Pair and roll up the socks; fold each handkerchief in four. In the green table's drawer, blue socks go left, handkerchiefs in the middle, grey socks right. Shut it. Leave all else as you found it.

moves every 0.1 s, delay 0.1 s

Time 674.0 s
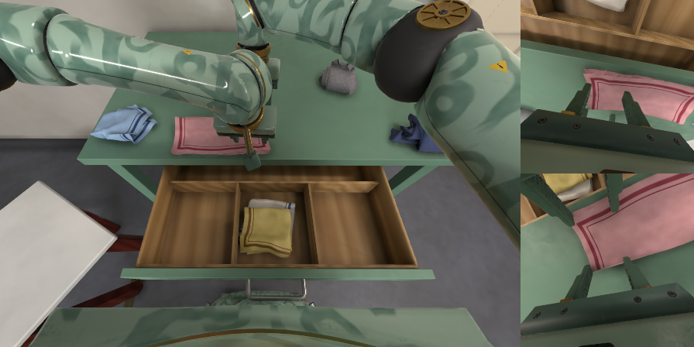C560 R495595349498598483401500510056e543532303 L494594328501592539400500504056e423528303 E500560

hold
L500499499500500499500
hold
hold
hold
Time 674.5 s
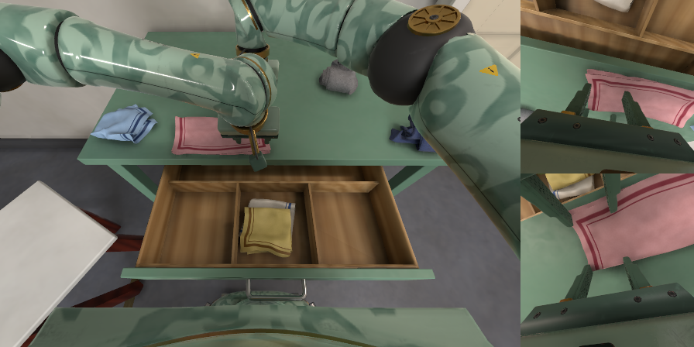C560 R495595349499599483400500510056e543533303 L495594328501592539400500503056e423528303 E500560

hold
R500500499
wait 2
R499501499500499500500 L500501500
R498503499 L499503500500499500500
R498506498500499500500 L499506500
R498507498500499500500 L499508500500498500500
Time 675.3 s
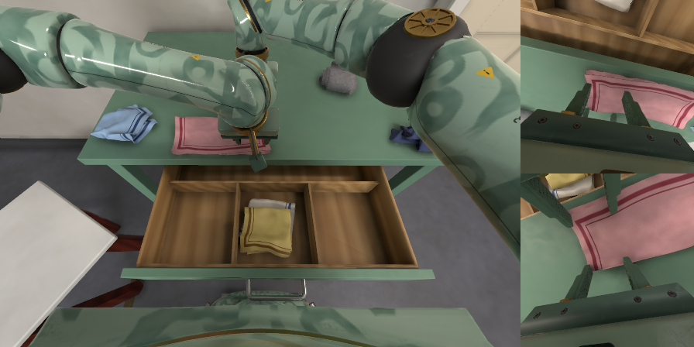C560 R495597349499599483400500508056e542534303 L494596328501592539400500502056e423529304 E500560

R499508499 L499509499
R500508499 L499508499
R500507499 L500507499
R500505500 L500505499
hold
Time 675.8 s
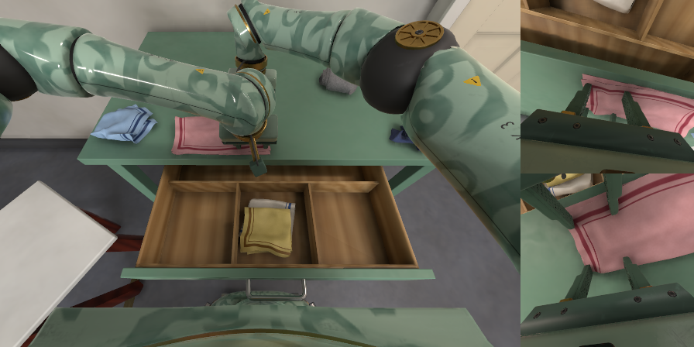C560 R494600349499598483400500508056e541536303 L494600329500592539400500500056e424532304 E500560

hold
R500502500
hold
R500502500500500500490 L501502500500500500490
hold
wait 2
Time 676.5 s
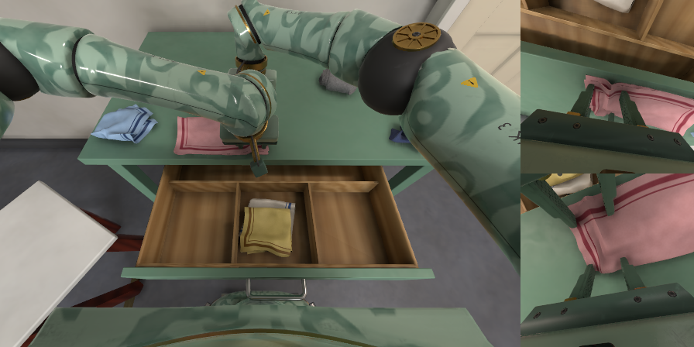C560 R494600349499598483400500508047e541536303 L494600329500592539400500500046e424532304 E500560

R500502499500499500490 L500502499500500500490
hold
R500502500500500500497 L500502500499500499497
hold
hold
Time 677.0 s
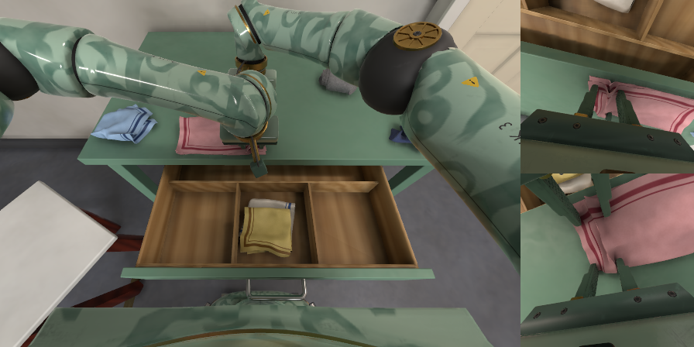C560 R494600349499599483400500507034e541536303 L494600329500592539400500500034e424532304 E500560

hold
R499502499500500500490 L500502500500501500490
hold
L500502499500500500500
R500502500
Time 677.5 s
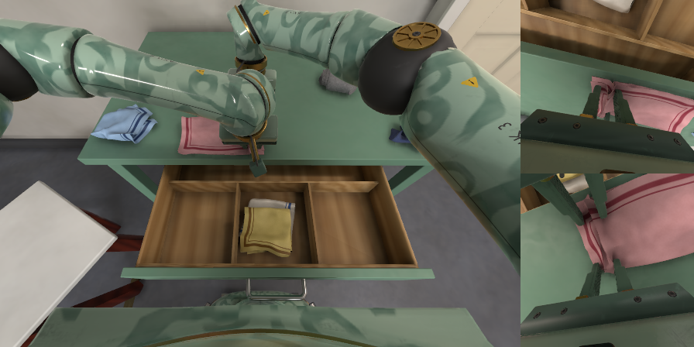C560 R494600349499599483400500508024e541536303 L494600329500592539400500501024e424532304 E500560

R500502500500500500490 L501502500500500500490
hold
hold
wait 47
R500502499500500500493 L500502499499500500493
R500502499500500500493 L500502499499500500493
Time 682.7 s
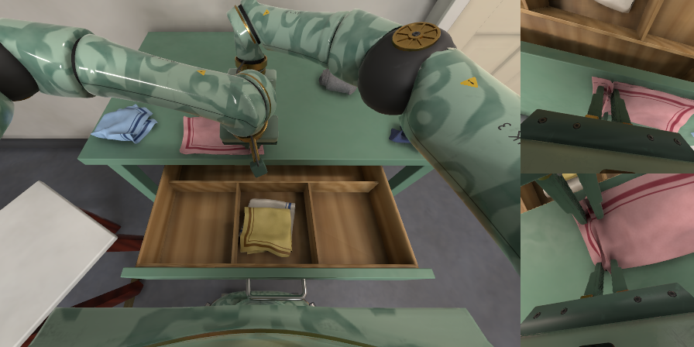C560 R494600349499599483400501508014e541536303 L494600329500592539400500501006e424532304 E500560

R499502500500500500493
hold
R500502499
hold
hold
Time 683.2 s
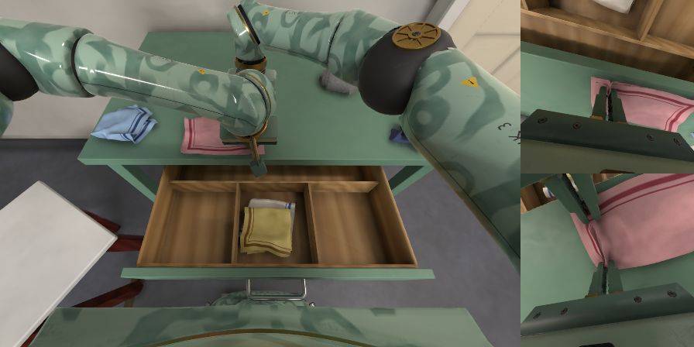C560 R494600349499599483400500508006e541536303 L494600329500592539400500500006e424532304 E500560

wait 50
R500496500 L500496500500501500500
R499489500500501500500 L499489500
R498480499500502500495 L497480499500502500495
R498474498500502500500 L496474498500502500500
R497472498500503500500 L495472498500503500500
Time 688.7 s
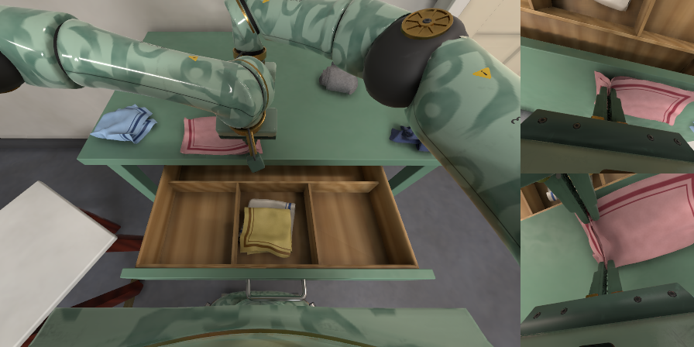C560 R494593348499599483400500510004e542531303 L493592328501592539400500503003e422527303 E500560

R496472498500504500500 L494473498500504500500
R495473497500504500500 L493474497500504500500
R495473496500504500500 L492473496500504500500
R495474495500504500500 L491473496500504500500
R494475495500505500500 L491475496500504500500
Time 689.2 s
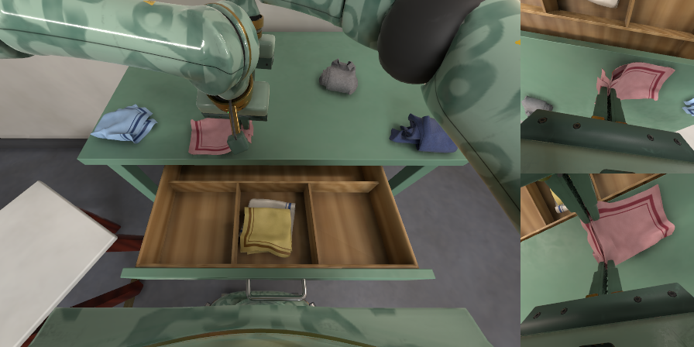C560 R491579347497599483401500517004e541523302 L489578327504592539401500511003e415518300 E500560

R494479495500504500500 L491480496500504500500
R496485496500503500500 L493486497
R498493498 L497492498
hold
hold
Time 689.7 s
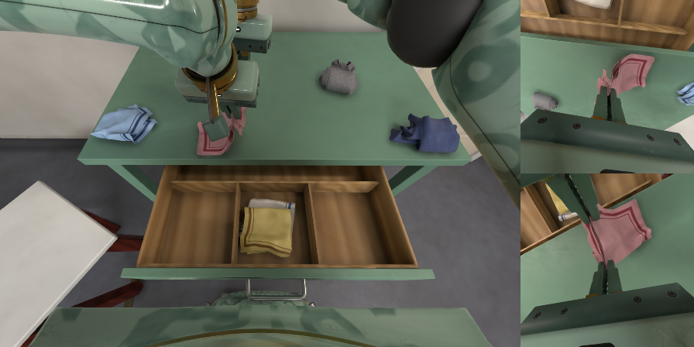C560 R489572345496599483402500521004e540520301 L486571325506592539401500514003e411515297 E500560

hold
R500499499 L500499499500501500500
hold
R500496499500501500500 L498497499500502500500
R499491498500504500500 L495492499500503501500
R497485496500507500500 L492485497500506500500
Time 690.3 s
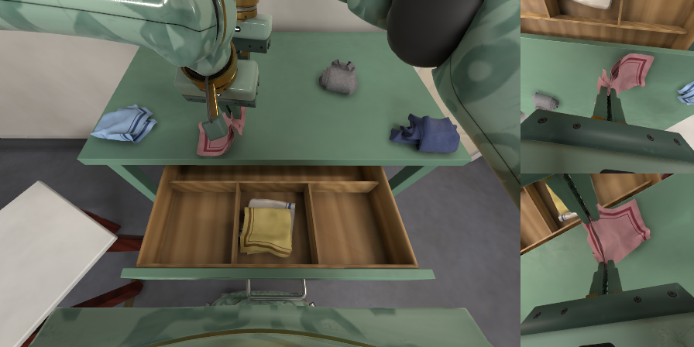C560 R489571345496599483403500523004e541518301 L486571325507592538401500516003e410514296 E500560

R496480495500509500500 L489479496500510500500
R496477494500511500500 L487477496500511500500
R497478494500512500500 L488479496501511500500
R498481494500512500500 L491481497500512500500
R499484494500512500500 L493484498500512500500
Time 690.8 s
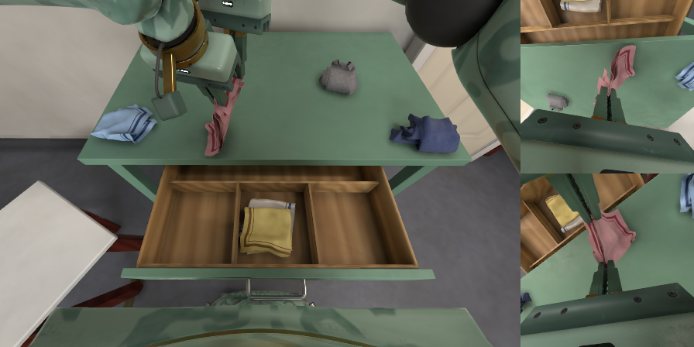C560 R487560343493599484409500541004e542512300 L480560324514592537406500534003e400513291 E500560

R500486494500512499500 L495487499500512500500
R501488494499512499500 L497489499499513500500
R503490494499513499500 L498489500499513499500
R505490494499514499500 L498490500499513498500
R506491493499514499500e513498502 L499491499499513499500
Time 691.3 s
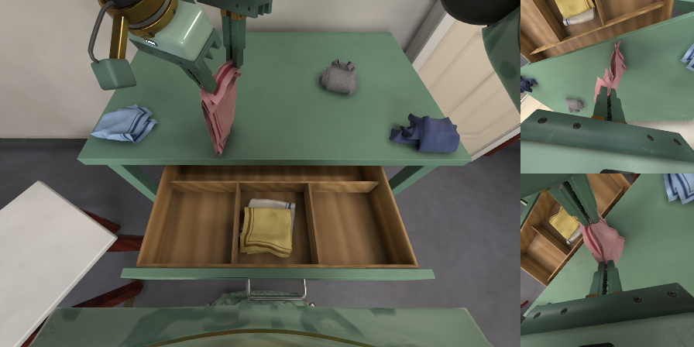C560 R488554340491598485420502561004e547508299 L478553323523592531417502555003e395515289 E500560

R506491493498513499500 L499492499499513499500
R508493493498513499500 L499492499499513499500
R508494493499513499500 L499494499499513498500
R508494493499513499500 L500494499499513498500
R508494492499513499500 L501495499499513499500
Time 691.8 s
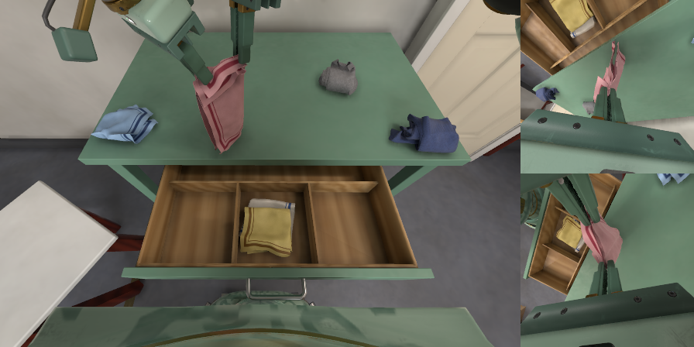C560 R491551337490598485436505577004e553508300 L477550323531592523431505572003e393518288 E500560

R508496491498513499500 L501496498499513499500
R508497491498513499500 L502497497499513499500
R508498490497513499500 L502498497498513499500
R509498489497513499500 L503498497497513499500
R509498488497513499500 L504498497497513499500
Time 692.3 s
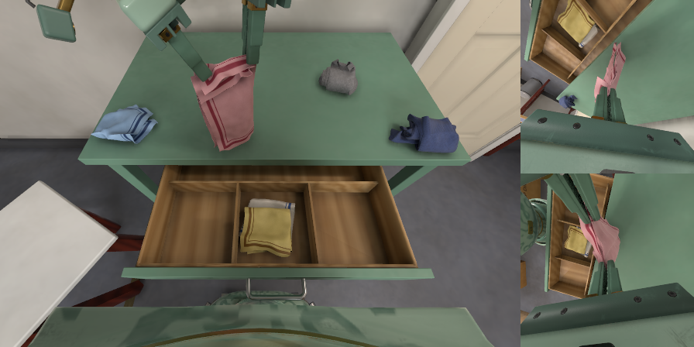C560 R496549332487598484459509591004e563507300 L478548322538592511453509588003e394521290 E500560

R509497487498513499500 L505498496498513499500
R509498487498513499500 L506498495498513499500
R510498486497513499500 L507498494498513499500
R510498486497513499500 L508499494497513499500
R510498485497513499500 L509499494497513499500
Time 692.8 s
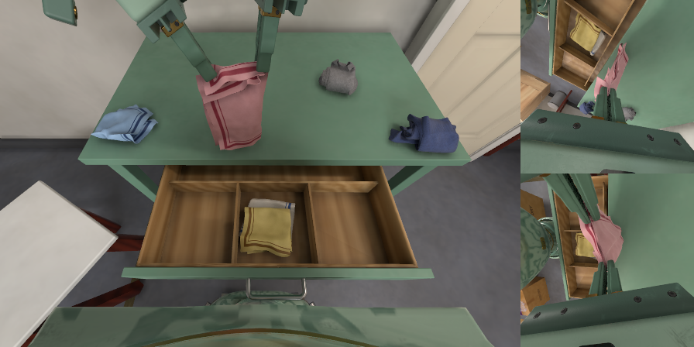C560 R501548325485597483482514597004e572508299 L481548320541591497476514596003e398523293 E500560

R510499486497512500500 L508499495498512499500
R508499489498509500500 L507499496499509500500
R505499493499506499500 L504499497499506500500
R501499496
hold
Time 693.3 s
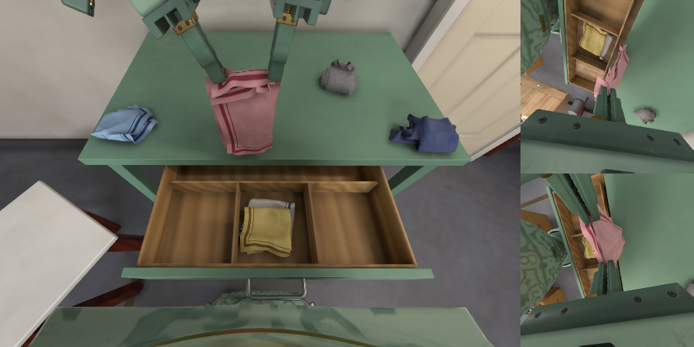C560 R505548320483597483499517598004e578509299 L485548318540591487492518598003e402524295 E500560

hold
hold
hold
hold
hold
